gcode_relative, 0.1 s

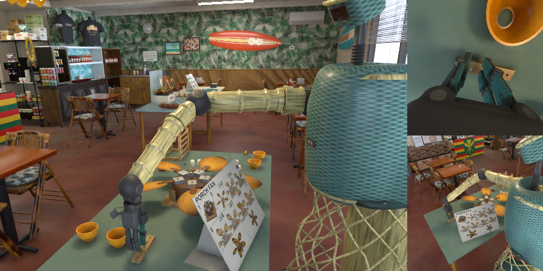R 871 14 807, -1 1 -100, -43 -90 0, 26. Base. Camera 752 984 1491, -14 -95 -27, -99 15 -2

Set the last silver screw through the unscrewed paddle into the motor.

G91 G1 X0.6 Y0.6 Z-3.5 A0.1 B-0.2 C0.0 S26.0
